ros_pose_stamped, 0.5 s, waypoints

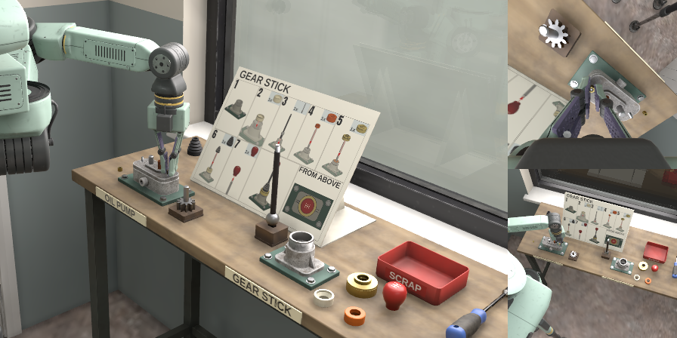R 572 51 76, 0 0 -100, -74 67 0, 6. Base. Camera -100 -1219 700, 53 75 -40, 82 -56 5
pose: {position: {x: 0.5724, y: 0.0514, z: 0.0763}, orientation: {x: -0.406, y: 0.914, z: 0.000, w: 0.000}}
gripper: {position: 0.0063}
base: {forward: 0.0000, left: 0.0000, turn_left: 0.000}

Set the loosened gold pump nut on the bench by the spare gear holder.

pose: {position: {x: 0.5724, y: 0.0511, z: 0.0796}, orientation: {x: -0.682, y: 0.731, z: 0.000, w: 0.000}}
gripper: {position: 0.0005}
base: {forward: 0.0000, left: 0.0001, turn_left: 0.000}
